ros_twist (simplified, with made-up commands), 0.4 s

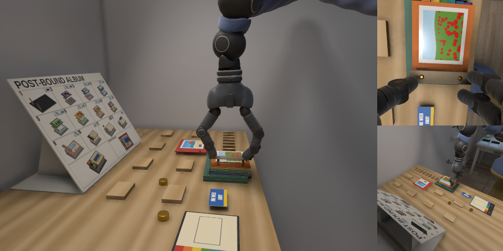R 553 -236 75, -4 -1 -100, -94 -34 4, 68, tips 0 -46 174, 15 52 178, -15 38 173. Base. Camera 347 365 295, 46 -85 -23, -88 -48 -1

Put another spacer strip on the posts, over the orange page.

twist: {linear: {x: 0.000, y: 0.000, z: -0.020}, angular: {x: 0.00, y: 0.00, z: 0.00}}
gripper: {position: 0.054}
thumb: {thumb_x: 0.000, thumb_y: 0.000, thumb_z: 0.000}
index: {index_x: 0.000, index_y: 0.000, index_z: 0.000}
middle: {middle_x: 0.000, middle_y: 0.000, middle_z: 0.000}
cmd_vel: {linear: {x: 0.000, y: 0.000}, angular: {z: 0.000}}
